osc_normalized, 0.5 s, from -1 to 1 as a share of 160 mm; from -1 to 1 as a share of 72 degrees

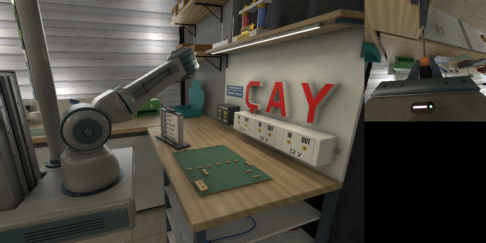R 364 607 1213, -34 58 -74, -87 -49 2, 27. Base. Camera 193 -513 1285, 25 93 -25, 96 -27 -2

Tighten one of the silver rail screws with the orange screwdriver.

[-0.013, 0.003, -0.074, 0.006, -0.007, -0.062, 0.69, 0.000, 0.000, 0.000]
